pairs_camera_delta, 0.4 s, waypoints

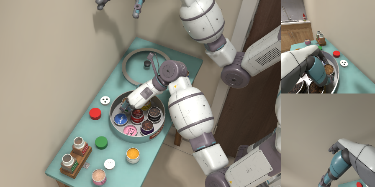R -73 -280 1159, -52 74 -42, -84 -36 40, 119, tips 21 -14 152, 30 130 154, 6 130 155. L -51 37 1449, -40 26 88, 59 -66 46, 27, tips 23 -25 153, 22 -90 154, 9 -55 79. Camera 1248, 0 -58 -81

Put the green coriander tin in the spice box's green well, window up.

R: position x=+0 y=+0 z=+0 | L: position x=+0 y=+0 z=+1 rotation rx=-0.1 ry=+0.0 rz=+0.0 grip=+4 thumb thumb_x=+0 thumb_y=+4 thumb_z=+0 index index_x=-1 index_y=-3 index_z=+0 middle middle_x=+0 middle_y=+0 middle_z=+0
